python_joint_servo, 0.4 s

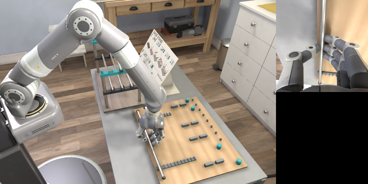R joints 33 44 -2 106 -10 40 -25, 475 -293 43, -7 3 -100, 93 -35 -8, 7, tips 0 -16 173, 30 14 177, 0 14 177, -30 14 177. Torso joints 721. Base. Camera 49 -799 900, 45 62 -64, 81 -59 -1
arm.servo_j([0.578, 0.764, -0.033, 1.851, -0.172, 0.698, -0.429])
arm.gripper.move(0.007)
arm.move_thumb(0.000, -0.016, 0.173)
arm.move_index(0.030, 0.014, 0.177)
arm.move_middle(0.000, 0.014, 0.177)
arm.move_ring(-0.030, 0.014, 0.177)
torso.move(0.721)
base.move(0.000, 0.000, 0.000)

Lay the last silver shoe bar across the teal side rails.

arm.servo_j([0.573, 0.639, -0.038, 1.875, -0.202, 0.809, -0.462])
arm.gripper.move(0.000)
arm.move_thumb(0.000, 0.002, 0.164)
arm.move_index(0.030, 0.002, 0.172)
arm.move_middle(0.000, 0.003, 0.173)
arm.move_ring(-0.030, 0.003, 0.172)
